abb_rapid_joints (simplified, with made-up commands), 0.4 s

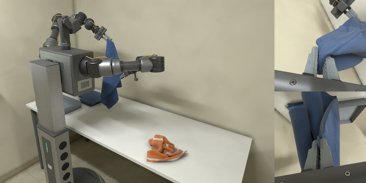R joints 99 54 -103 118 -31 23 69, 468 -133 366, -3 81 -59, -99 -9 -7, 3. L joints 136 31 -92 117 -46 10 54, 479 6 644, 43 -68 -60, -39 46 -80, 11. Torso joints 851. Base. Camera -748 -1157 850, 76 54 -36, 59 -81 4
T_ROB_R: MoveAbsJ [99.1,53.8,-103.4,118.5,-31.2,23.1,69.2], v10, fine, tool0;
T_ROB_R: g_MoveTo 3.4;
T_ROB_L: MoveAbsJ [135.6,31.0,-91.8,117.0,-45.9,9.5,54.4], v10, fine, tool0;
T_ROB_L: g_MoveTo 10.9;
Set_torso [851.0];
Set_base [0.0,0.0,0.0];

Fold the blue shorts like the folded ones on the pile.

T_ROB_R: MoveAbsJ [101.8,54.8,-104.9,118.9,-32.2,23.6,68.7], v40, fine, tool0;
T_ROB_R: g_MoveTo 0.0;
T_ROB_L: MoveAbsJ [135.7,31.0,-91.8,117.0,-45.9,9.6,54.4], v10, fine, tool0;
T_ROB_L: g_MoveTo 5.7;
Set_base [-0.1,0.0,0.0];
